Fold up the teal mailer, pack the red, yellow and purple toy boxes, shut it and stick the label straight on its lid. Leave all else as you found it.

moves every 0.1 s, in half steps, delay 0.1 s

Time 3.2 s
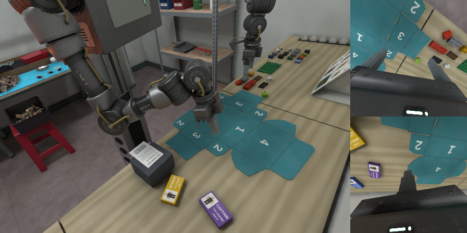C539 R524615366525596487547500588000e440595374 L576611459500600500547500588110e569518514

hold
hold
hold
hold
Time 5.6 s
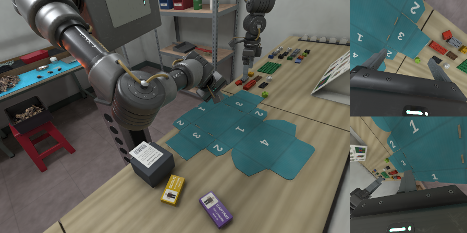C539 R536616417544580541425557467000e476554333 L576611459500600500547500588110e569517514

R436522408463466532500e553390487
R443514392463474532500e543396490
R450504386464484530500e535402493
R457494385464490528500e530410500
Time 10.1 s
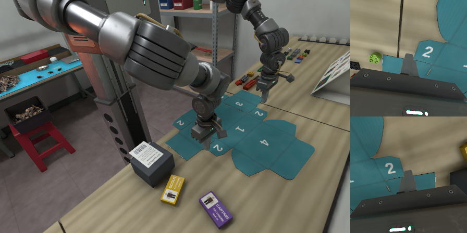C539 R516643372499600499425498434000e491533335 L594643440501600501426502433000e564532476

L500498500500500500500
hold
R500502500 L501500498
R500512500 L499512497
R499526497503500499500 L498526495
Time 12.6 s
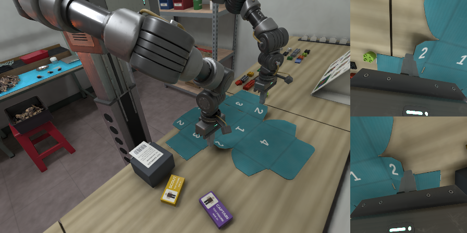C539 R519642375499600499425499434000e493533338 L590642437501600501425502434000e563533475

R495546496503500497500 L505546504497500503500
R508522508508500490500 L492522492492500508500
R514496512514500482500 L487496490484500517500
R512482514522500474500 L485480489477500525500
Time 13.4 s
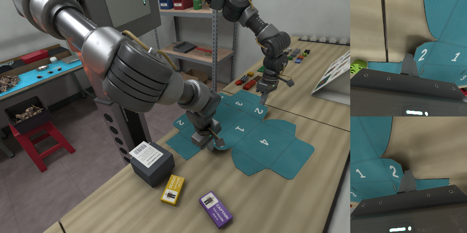C539 R521646376518597516427524436000e481538326 L589646436482597485427477436000e561539477

R549472542499500502500e543480537 L452476458500500500500
R551476545495500507500e555480555 L452478458505498493500
R554484547492500510500e562484574 L447486456508500490500
R552498548488500512500 L446498453512500488500
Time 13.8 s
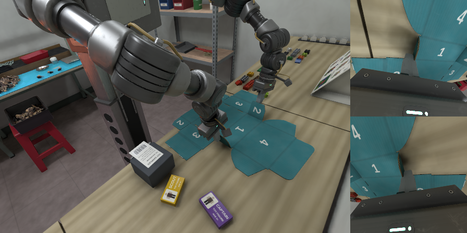C539 R529641383519597517427526436000e487535331 L581641428481597483427475436000e563535480

R549516542488500514500 L447516456512500486500
R545532538488500514500 L454532459512500486500
R533538529489500511500 L466540473511500489500
R520536519493500506500 L479538483507500494500
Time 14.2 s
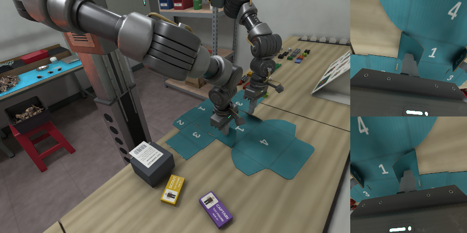C539 R539643392510599510425514435000e498536350 L571643420490599491425487435000e561536472

R510526508497500503500 L489526491502500496500
R503516503 L493514495
hold
hold
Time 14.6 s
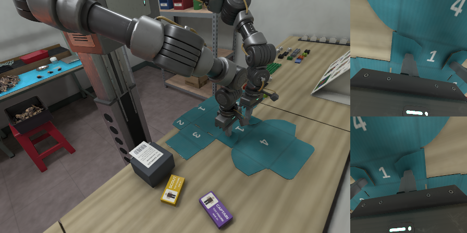C539 R542649395506600506425509434000e500541360 L568649417493600494425491435000e557540467

hold
R494482508 L492484508
R481466520499500502500 L484468522503500499500
R454466537 L471468553503500497500
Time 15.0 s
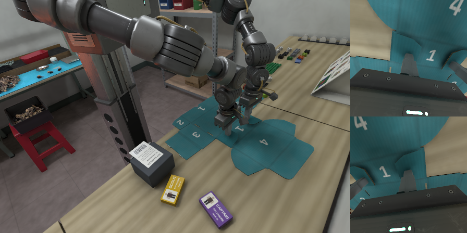C539 R541647396507600506425509435000e500540360 L567647418493600494425491435000e558540468

R426480553497500503500 L463480584503500497500
R404494549496500505500e495504491 L469494606503500497500
R393502533496500505500e490510487 L485502613503500497500
R388508520496500505500e485516483 L495508615503500497500
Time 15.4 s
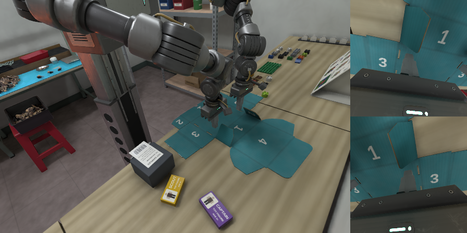C539 R526643404505600504425506434000e500538357 L561643434496600496425495434000e564536483

R388508518498500506500e486522488 L496508613503500497500
R388508520498500506500 L494506612504500495500
R388506520496500505500 L495506615
R387506522496500505500 L496506613503500497500e498486588
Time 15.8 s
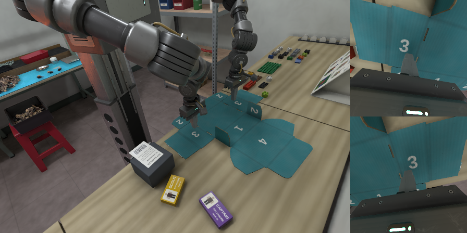C539 R504645408502600502425503434000e497542355 L560645457499600499425498434000e566535502

R394508521 L497508607503500497500
R413514516498500504500 L494514586503500497500
R441520512498500504500 L494522560
R471530507 L496530531503500499500
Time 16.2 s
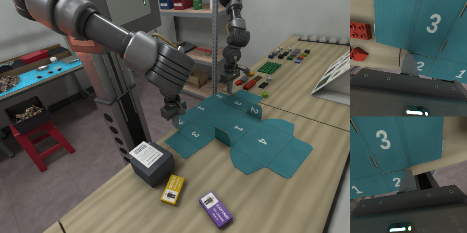C539 R484647412500600500424500435000e494549356 L559647477501600500425501434000e565533519

R491534505 L498532510
R505522504 L495522496
R510508508 L491508490
R511504509 L488506486
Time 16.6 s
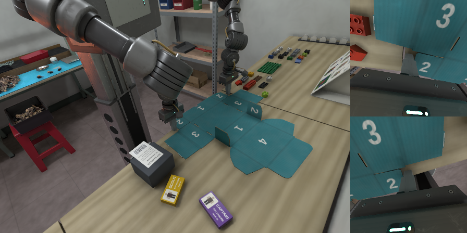C539 R482651413499600499425499434000e492554358 L559651479502600502425503434000e563536520

R514502512 L486504486
R511498509 L489500489
R508492506 L491496490
R506482502e512482503 L494484493
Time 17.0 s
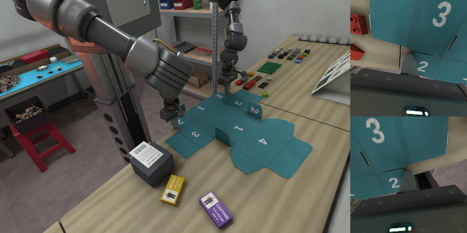C539 R483651414498600499425498434000e492554360 L558651478502600502425503434000e564536519

R507470505e516476502 L492472492
R511460509 L489462489
R514456512 L485458485
R519456517 L480456481
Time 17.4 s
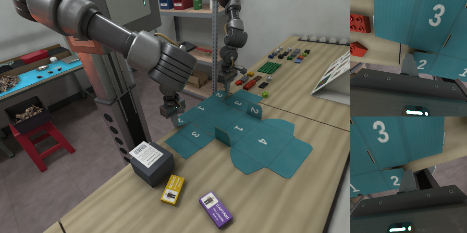C539 R484645414498600499425498434000e495550361 L557646477502600502425503434000e564534520

R519464517 L482464482
R502492501 L497492497
R483522484 L518522514
R476550479 L525550519
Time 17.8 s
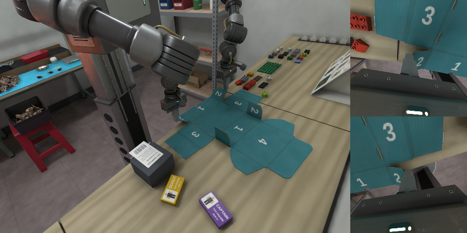C539 R485641416498600499425498434000e498546362 L555641476502600502425503434000e565530520

R483560484 L518558514e491528496
R497544497504500495500 L502542501496500505500
R508518508509500489500 L490518492490500509500
R514494514517500481500 L486494488483500519500
